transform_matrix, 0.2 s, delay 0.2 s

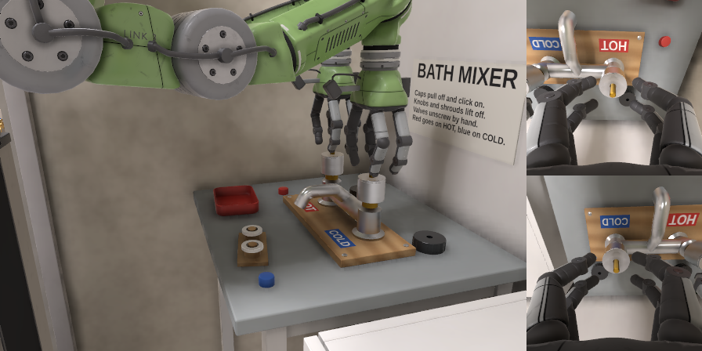R 522 -44 149, 1 0 -100, -1 100 0, 47, tips 18 -32 147, 18 31 147, -18 32 146, -18 -31 147. L 522 121 147, 1 0 -100, -1 100 0, 48, tips 18 32 146, 18 -32 146, -18 -32 146, -18 32 146. Base. Camera 178 -641 341, 24 92 -30, 97 -25 -2
right matrix: -1.000 -0.005 0.007 0.522 -0.005 1.000 -0.002 -0.044 -0.007 -0.002 -1.000 0.149; gripper: 0.047; thumb: 0.018 -0.032 0.147; index: 0.018 0.031 0.147; middle: -0.018 0.032 0.146; ring: -0.018 -0.031 0.147
left matrix: -1.000 -0.006 0.008 0.522 -0.006 1.000 0.002 0.121 -0.008 0.002 -1.000 0.147; gripper: 0.048; thumb: 0.018 0.032 0.146; index: 0.018 -0.032 0.146; middle: -0.018 -0.032 0.146; ring: -0.018 0.032 0.146
base: 0.000 0.000 0.000

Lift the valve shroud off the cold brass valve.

right matrix: -1.000 -0.006 -0.001 0.521 -0.006 1.000 -0.001 -0.041 0.001 -0.001 -1.000 0.113; thumb: 0.019 -0.032 0.146; middle: -0.018 0.032 0.147
left matrix: -1.000 -0.006 -0.001 0.520 -0.006 1.000 0.000 0.118 0.001 0.000 -1.000 0.112; gripper: 0.047; thumb: 0.019 0.032 0.146; middle: -0.018 -0.031 0.146
